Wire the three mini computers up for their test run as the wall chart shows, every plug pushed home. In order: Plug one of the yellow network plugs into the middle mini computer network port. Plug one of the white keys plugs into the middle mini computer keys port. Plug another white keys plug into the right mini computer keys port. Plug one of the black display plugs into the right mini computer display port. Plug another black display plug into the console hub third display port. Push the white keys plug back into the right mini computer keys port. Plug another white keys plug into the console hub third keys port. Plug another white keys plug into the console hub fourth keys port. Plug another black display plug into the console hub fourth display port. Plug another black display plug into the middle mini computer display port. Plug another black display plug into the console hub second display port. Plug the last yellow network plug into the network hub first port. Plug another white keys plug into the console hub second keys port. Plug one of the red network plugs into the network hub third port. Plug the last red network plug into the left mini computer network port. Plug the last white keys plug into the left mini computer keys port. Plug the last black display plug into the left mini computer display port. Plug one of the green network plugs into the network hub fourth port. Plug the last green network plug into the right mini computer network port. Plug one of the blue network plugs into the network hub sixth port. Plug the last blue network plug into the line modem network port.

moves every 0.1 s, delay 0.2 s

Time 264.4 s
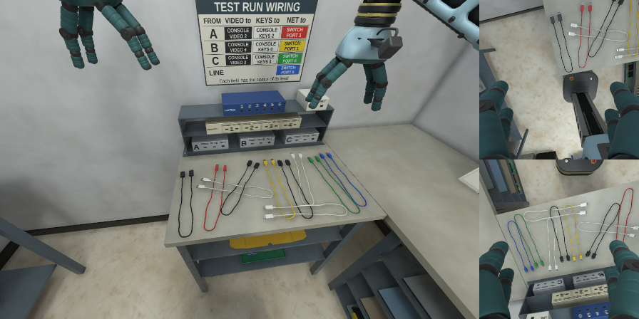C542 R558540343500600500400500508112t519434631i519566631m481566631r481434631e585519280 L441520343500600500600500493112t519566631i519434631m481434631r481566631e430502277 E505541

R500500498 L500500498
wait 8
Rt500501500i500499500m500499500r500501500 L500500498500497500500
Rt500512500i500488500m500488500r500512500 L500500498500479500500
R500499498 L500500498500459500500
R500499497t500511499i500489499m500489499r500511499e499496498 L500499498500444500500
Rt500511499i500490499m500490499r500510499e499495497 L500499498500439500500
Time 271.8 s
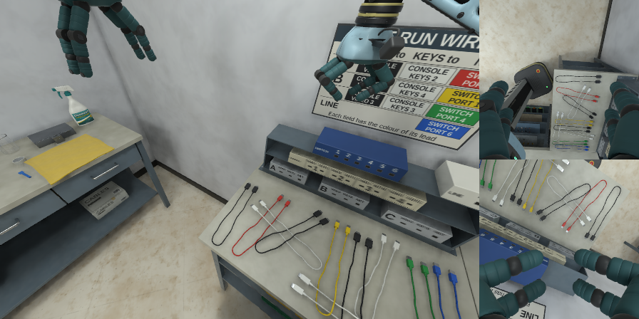C542 R558540342500600499400500508028t519478609i519522609m481522609r481478609e585517278 L441520343500600499549500587112t519566631i519434631m481434631r481566631e430501276 E505541

E482502
E453504
E419507
E392509
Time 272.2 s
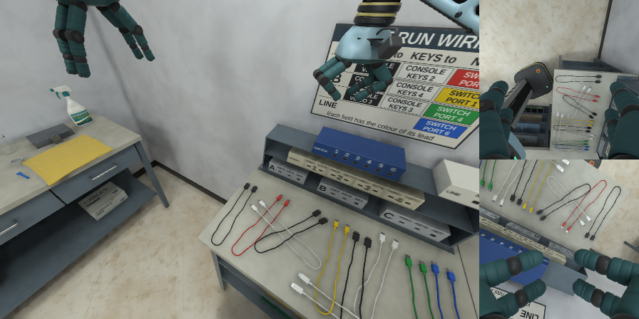C542 R556539343500600500400500506028t519478609i519522609m481522609r481478609e584517280 L439520342500600500547500588112t519566631i519434631m481434631r481566631e429501275 E504541

E380510
E386510
E409508
E443505
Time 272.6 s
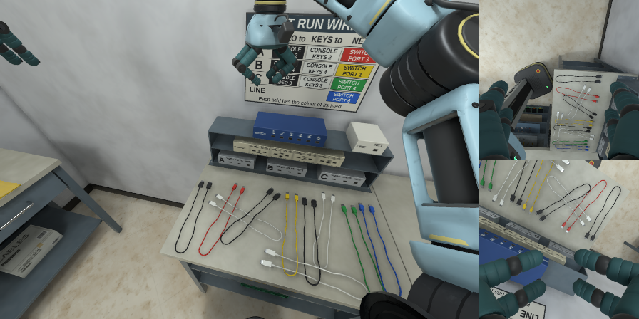C544 R506539355500600499406500466028t519478609i519522609m481522609r481478609e557516308 L399519308500600500509500600112t519566631i519434631m481434631r481566631e416500243 E481543

hold
hold
hold
hold
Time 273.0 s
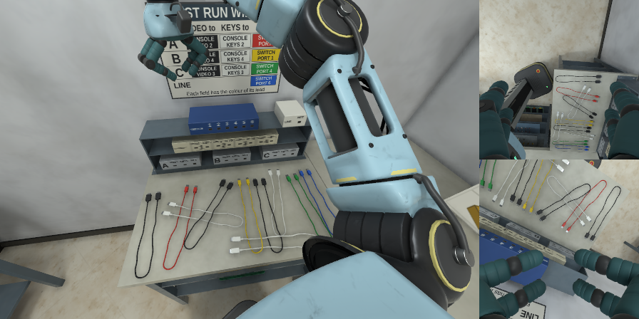C545 R466538351500600499421500439028t519478609i519522609m481522609r481478609e529515321 L378518272500600500478500598112t519566631i519434631m481434631r481566631e415500216 E463545

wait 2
R501500499
R499502498499498501500
R494506496498495503500
R486512492495489507500
R476519487492483512500
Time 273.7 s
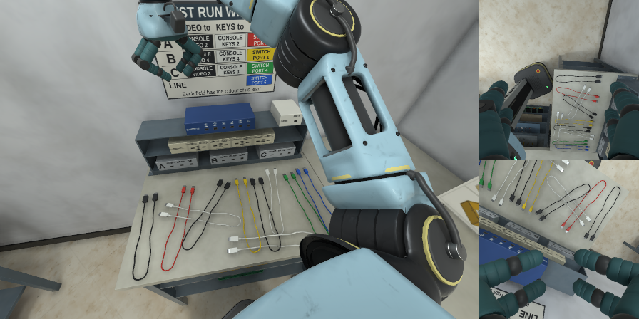C545 R464539350500600499422499437028t519478609i519522609m481522609r481478609e528515322 L378518271500600500477500597112t519566631i519434631m481434631r481566631e416500215 E462545

R468524482489477517500
R460527475487472523500
R455526468484468530500
R451521461483466537500
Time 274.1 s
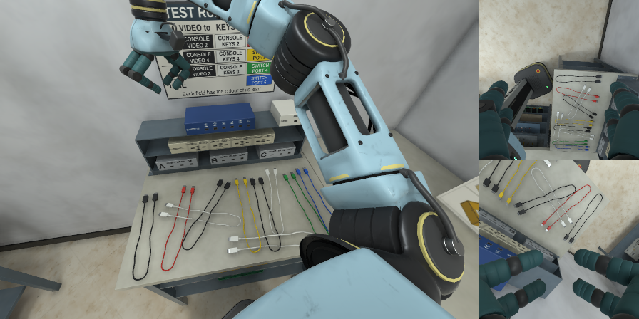C545 R455545345487598488439482423028t519478609i519522609m481522609r481478609e528519324 L378518271500600500477500597112t519566631i519434631m481434631r481566631e416500215 E462545

R451511457482467545500
R453499457482470553500
R459484462482476560500
R468469474483485566500
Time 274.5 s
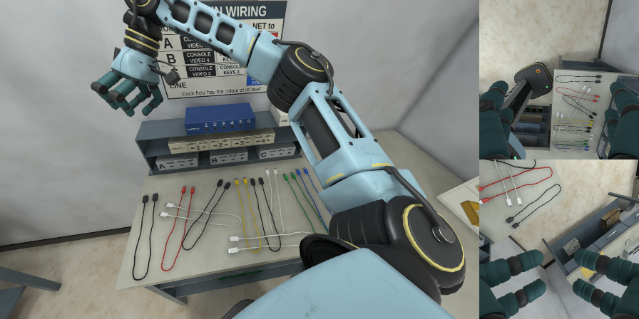C545 R437552331458581458487449415028t519478609i519522609m481522609r481478609e528531330 L378518271501600500477500597112t519566631i519434631m481434631r481566631e416500215 E462545

R480456492485496569500e524562509
R493449513486509569500e529564504
R507451533487521564500e531564499
R516465543484529553500e530566492
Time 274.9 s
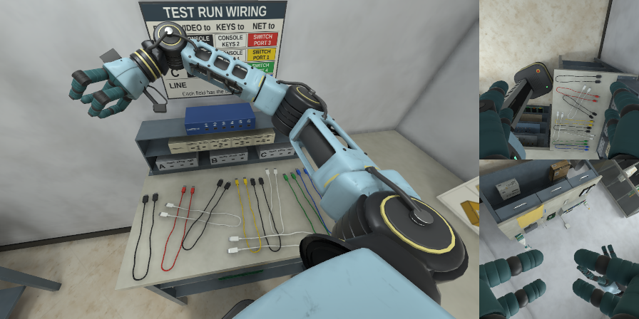C545 R425540323426525438543447427028t519478609i519522609m481522609r481478609e534550335 L378518271501600500477500597112t519566631i519434631m481434631r481566631e416500215 E462545

R518487538478529538500e524568485
R512513516468520524500e513571477
R503534486456504513500e501577466
R498545460444488507500e491582454
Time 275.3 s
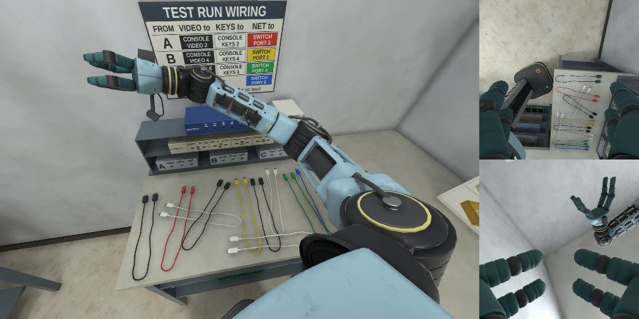C545 R429528335413467464548459423028t519478609i519522609m481522609r481478609e544571333 L378518271501600500477500597112t519566631i519434631m481434631r481566631e415500214 E462545

R499546449436479505500e488582440
R505548462433483504500e495576430
R511564498436499495500e510562427
R516593534448518478500e528543438
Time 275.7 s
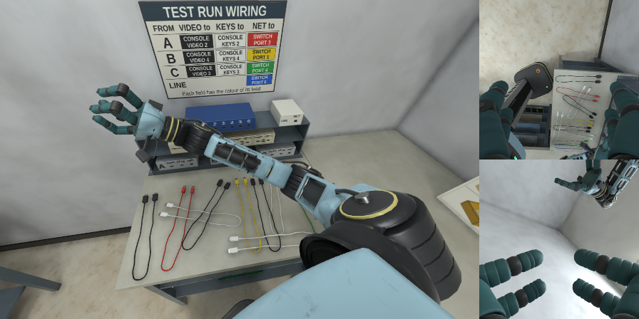C545 R429542324419444484558425468028t519478609i519522609m481522609r481478609e544597320 L378518271501600500477500597112t519566631i519434631m481434631r481566631e416500215 E462545

R524619554465528458500e540523456
R535633554480528444500e545508474
R548636540490520436500e545498485
R562629523495512433500e542493491
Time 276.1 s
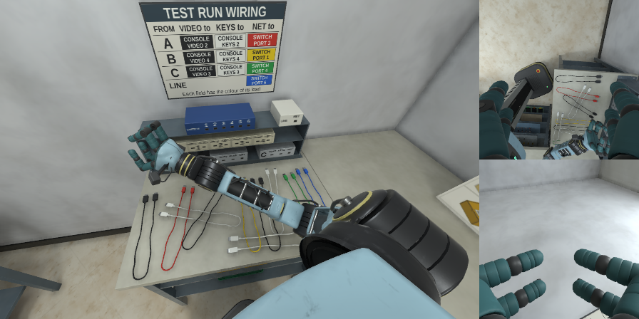C545 R434574337408472529531405507028t519478609i519522609m481522609r481478609e552613300 L378518271501600500477500597112t519566631i519434631m481434631r481566631e415500215 E462545

R574618508496503433500e539489495
R582603494495496436500e536487498
R587587483494490440500e532486500
R588570476492485445500e528485501
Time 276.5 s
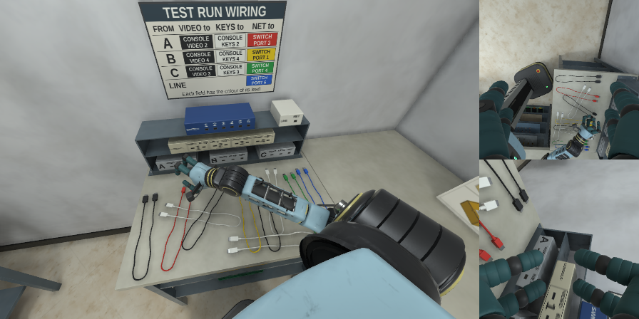C545 R454619345419543540459410513028t519478609i519522609m481522609r481478609e567612296 L378518271501600500477500597112t519566631i519434631m481434631r481566631e415500215 E462545

R586554471490483450500e524485502
R582540469489482455500e520485503
R575528469488482460500e517487503
R567518472488483466500e513488504
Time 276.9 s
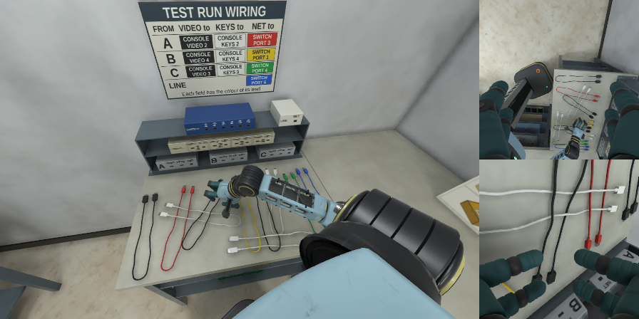C545 R484644337454586524413452506028t519478609i519522609m481522609r481478609e579607295 L378518271501600500477500597112t519566631i519434631m481434631r481566631e415500215 E462545

R557510476489484472500e510490504
R547505480490487477500e507492503
R536502484492489482500e505494503
R525500489494493488500e502496503
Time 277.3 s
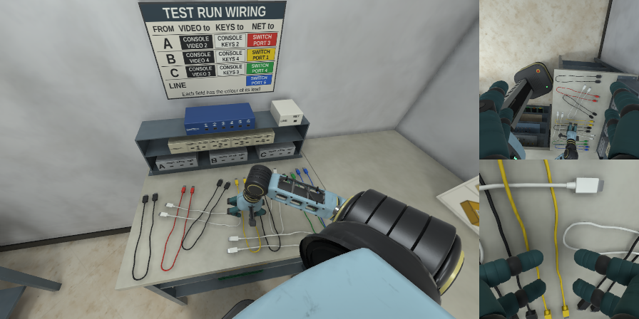C545 R507651328486599507401487491028t519478609i519522609m481522609r481478609e585602295 L378518271501600500477500597112t519566631i519434631m481434631r481566631e415500215 E462545

R514500493497496493500
hold
hold
hold
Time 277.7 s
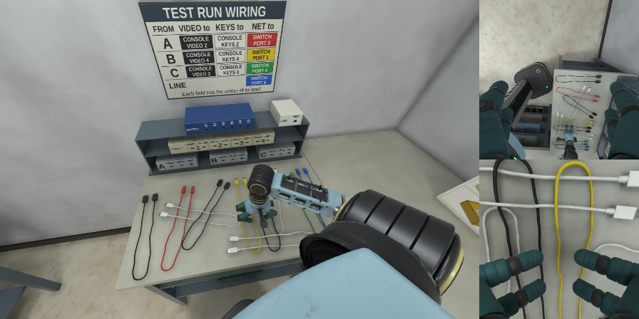C545 R515651324499600500401499484028t519478609i519522609m481522609r481478609e587600295 L378518271500600500477500597112t519566631i519434631m481434631r481566631e415500215 E462545

R500498506
R498498514t500502499i500496498m500496498r500504498
R496497525499500500500t500502501i500498500m500498500r500502500
R494496534t500502499i500496498m500496498r500504498
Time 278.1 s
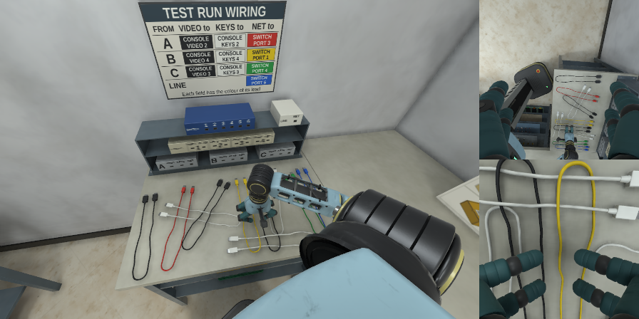C545 R515651325500600500401500483028t519478609i519522609m481522609r481478609e587600296 L378518271500600500477500597112t519566631i519434631m481434631r481566631e415500215 E462545

R493496546499500499500t500499501i500500501m500500501r500500501
R491496555499500499500t500500501
R491499560498500499500t500500501
R490501561t500501500
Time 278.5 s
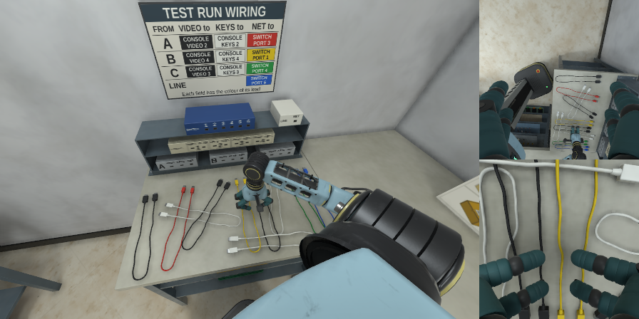C545 R513650338501600498401500483024t519479609i519519608m481519608r481481608e581601301 L378518271500600500477500597112t519566631i519434631m481434631r481566631e415500215 E462545

R491505555499500500500
R493508546
R495511533
R497511522
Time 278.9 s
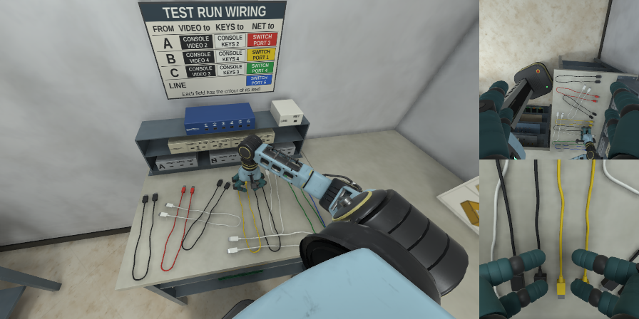C545 R510651358501600495401500484024t519480609i519520609m481520609r481480609e570600311 L378518271500600500477500597112t519566631i519434631m481434631r481566631e415500215 E462545

R498508511
hold
hold
R500500499
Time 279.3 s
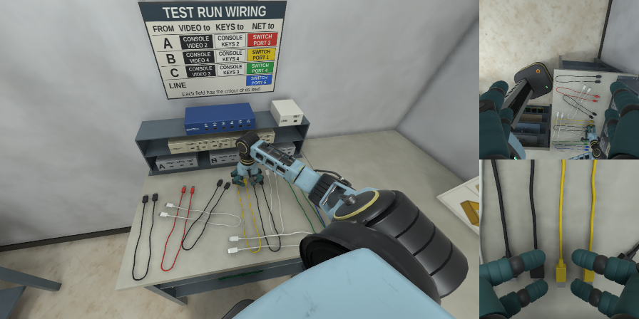C545 R509655365501600495401500484024t519480609i519520609m481520609r481480609e563600314 L378518271500600500477500597112t519566631i519434631m481434631r481566631e415500215 E462545

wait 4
R500499499
hold
hold
R499505500t500501499i500498499m500498499r500502499
R498512500t500503498i500495497m500495497r500505497
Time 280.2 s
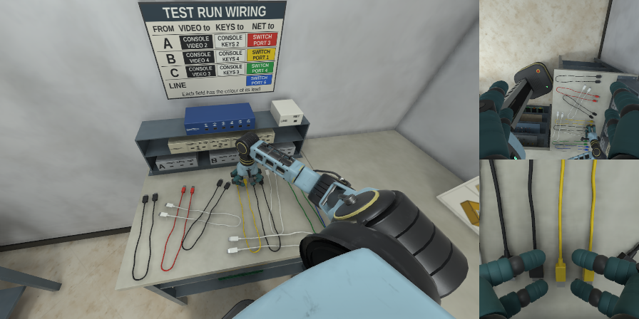C545 R508655366501600496401500484024t519480609i519520609m481520609r481480609e563600314 L378518271500600500477500597112t519566631i519434631m481434631r481566631e415500215 E462545

R498516500501499500500t500501500i500498499m500498499r500502499
R500517499t500502500i500497499m500497499r500503499
R500515499t500500501i500502501m500502501r500498501
R501512498
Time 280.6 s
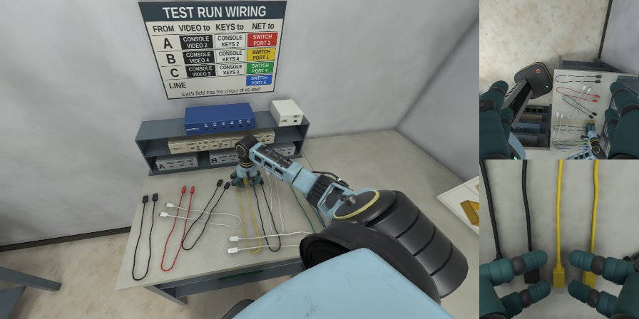C545 R508659366501600496401501483019t519481608i519517608m481517608r481483608e562601314 L378518271500600500477500597112t519566631i519434631m481434631r481566631e415500215 E462545

R500508498
R501506498i500501501m500501501
Rr500498503
R501504499r500497503
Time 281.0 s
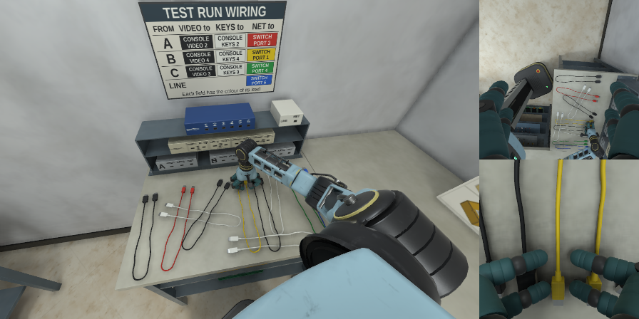C545 R508663366501600497402501483020t519482609i519518609m481518608r481484607e561602314 L378518271500600500477500597112t519566631i519434631m481434631r481566631e415500215 E462545

Rr500496504
Rt500505500i500495500m500496501r500502503
Rr500503502
Rt500505500i500495500m500496501r500503502
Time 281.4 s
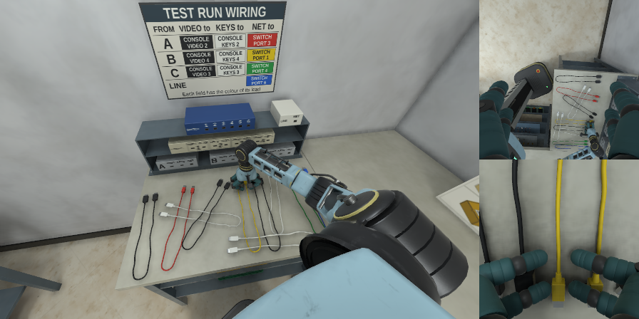C545 R508663366501600498402501483020t519482609i519518609m481517608r481484607e561602314 L378518271500600500477500597112t519566631i519434631m481434631r481566631e415500215 E462545

Rt500505500i500495500m500501501r500498502
Rt500505500i500495500
Rt500505500i500495500
Rt500505500i500495500
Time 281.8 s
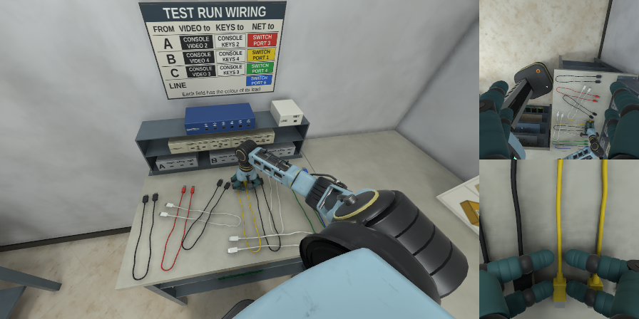C545 R508663366501600498402500483007t519489609i519512609m481514608r481486608e561602314 L378518271500600500477500597112t519566631i519434631m481434631r481566631e415500215 E462545

Rt500505500i500495500
Rt500505500i500495500
Rt500505499i500494499
Rt500504499i500496499
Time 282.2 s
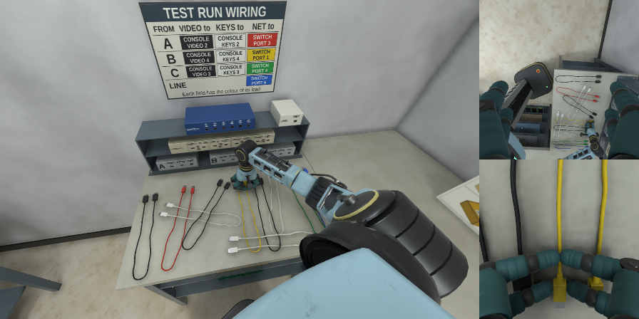C545 R508663366501600498402500483000t519494610i519508610m481515608r481486608e561602313 L378518271500600500477500597112t519566631i519434631m481434631r481566631e415500215 E462545

Rt500506495i500491493m500493497r500507497
Rt500510491i500485487m500486491r500514491
Rt500513487i500480481m500482486r500518486
Rm500484488
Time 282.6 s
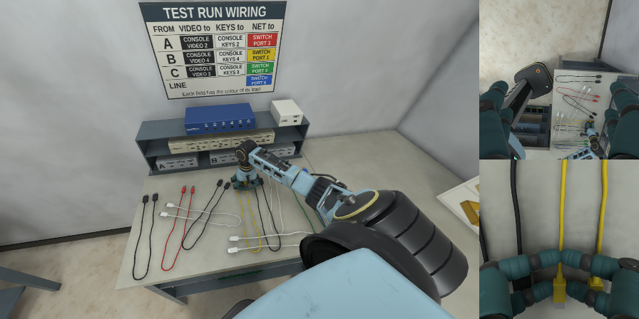C545 R508663366501600497402500483000t519495610i519507610m481513607r481488608e561602313 L378518271500600500477500597112t519566631i519434631m481434631r481566631e415500215 E462545

hold
hold
hold
R501495499
R501488500
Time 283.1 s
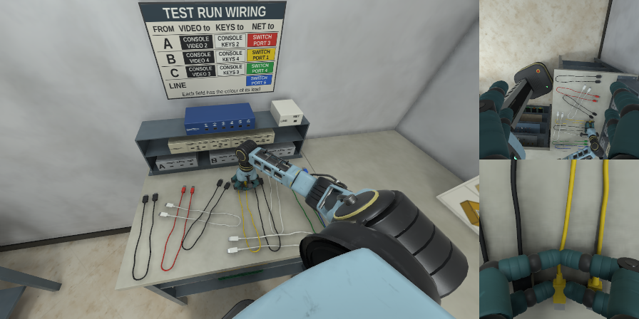C545 R508663366501600497402500483000t519496609i519506610m481512606r481488608e561602313 L378518271500600500477500597112t519566631i519434631m481434631r481566631e415500215 E462545

R501477502
R501469505501501501500
R500468515504501501500
R500473525506501501500
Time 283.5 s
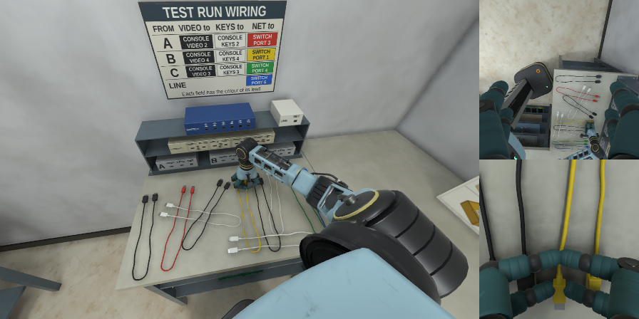C545 R508660366501600497402501483000t519496609i519506610m481512607r481488608e562601314 L378518271500600500477500597112t519566631i519434631m481434631r481566631e415500215 E462545

R498486532
R496499533
R496506528
R497507521
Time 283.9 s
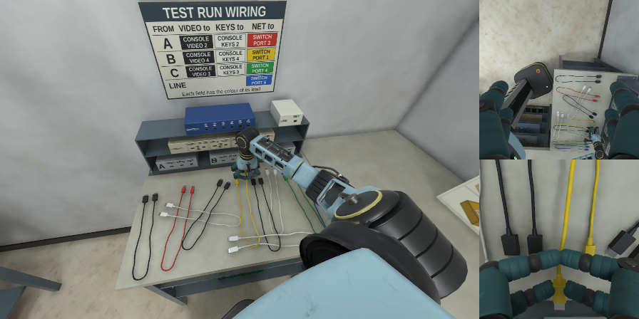C545 R508651374500600502401500484000t519496609i519506610m481512607r481488608e561598317 L378518271500600500477500597112t519566631i519434631m481434631r481566631e415500215 E462545

R498504512
hold
hold
hold
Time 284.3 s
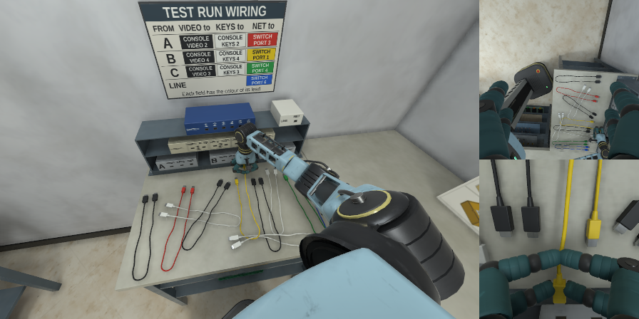C545 R507654382500600502401500484000t519496609i519506610m481512607r481488608e554596320 L378518271500600500477500597112t519566631i519434631m481434631r481566631e416500214 E462545

R500500499501500501500
hold
hold
hold
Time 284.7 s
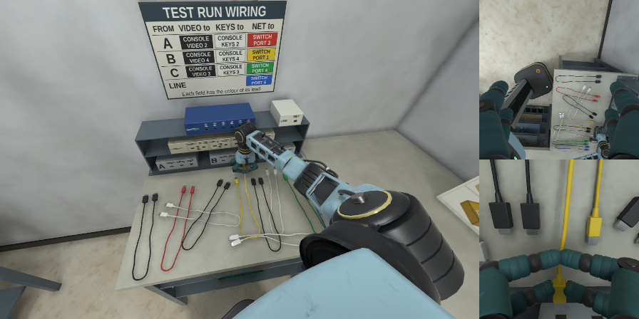C545 R506654382500600503401500484000t519496609i519506610m481512607r481488608e554596320 L378518271500600500477500597112t519566631i519434631m481434631r481566631e415500215 E462545

R500497500500500497500
R500495502501500494500
R499495504
R499497504
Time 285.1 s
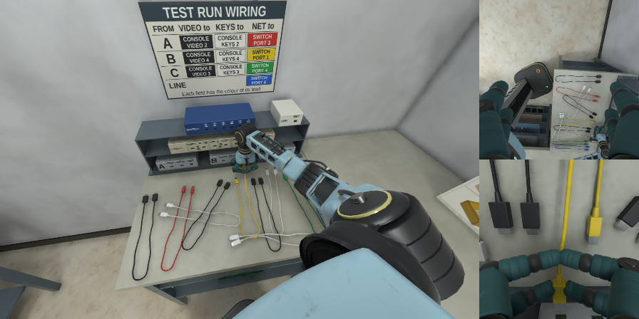C545 R506653383501600503401501484000t519496609i519506610m481512607r481488608e554596320 L378518271500600500477500597112t519566631i519434631m481434631r481566631e415500215 E462545

R499498505500500499500
R500499505
R499499505
R499499506
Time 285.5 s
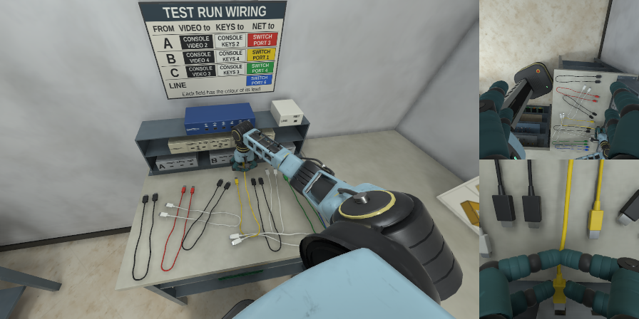C545 R506653385505600503401505484000t519496609i519506610m481512607r481488608e550594322 L378518271500600500477500597112t519566631i519434631m481434631r481566631e415500215 E462545

R499499506
R499498507
R499497510
R498497513
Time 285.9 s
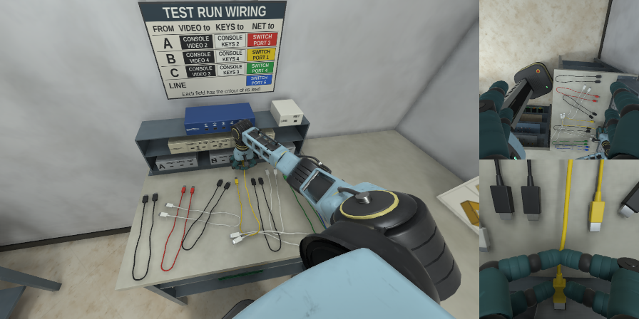C545 R505653387505600503401505484000t519496609i519506610m481512607r481488608e548593323 L378518271500600500477500597112t519566631i519434631m481434631r481566631e415500215 E462545

R498498513
R498499512
hold
R500499506
